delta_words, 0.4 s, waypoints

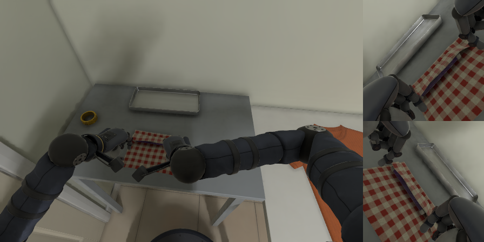R -29 534 257, 1 100 4, -28 -3 96, 17, tips 15 24 124, 15 70 125, 6 44 74, -10 40 66, -21 39 60. L -188 534 283, 0 100 3, -39 3 -92, 17, tips 15 -25 124, 15 -70 125, 6 -43 74, -10 -40 66, -21 -39 60. Base. Camera 583, 0 79 62, 100 0 0

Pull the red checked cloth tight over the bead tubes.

R left 2 down 1 near 12 tipnear 2 open 1t500500500i499499500m500500499r500500500l500500500 L left 2 down 1 near 12 tipnear 3 ccw 2 open 1t500500500i500500500m500500499l499500499 B500500500
